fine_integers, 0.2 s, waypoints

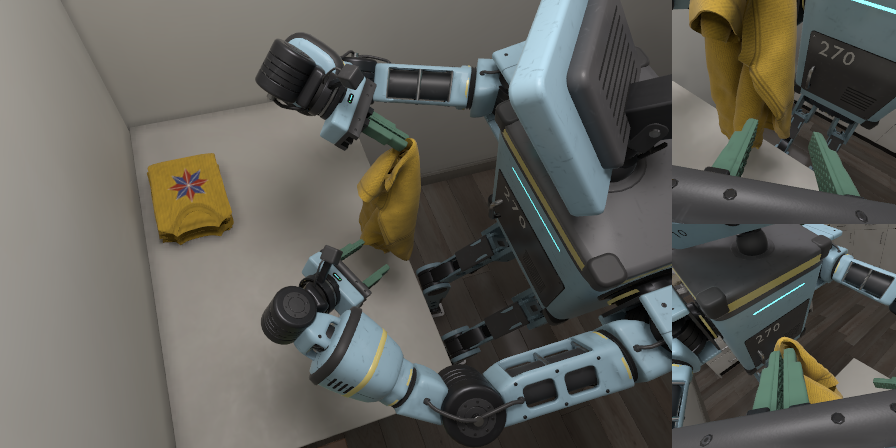R 369 -145 479, -77 51 -38, 56 83 -1, 2. L 434 -24 303, -84 -39 -38, -42 91 0, 55. Base. Camera 646 233 1053, -21 -40 -89, -95 30 8
36946,-14487,47907,-5835,-18979,-3798,244,43410,-2373,30254,4300,-19274,2868,5483,0,0,0

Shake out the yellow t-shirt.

36933,-14485,47920,-5824,-18974,-3795,0,41770,-3315,29621,4301,-19277,2866,5258,-17,1,2
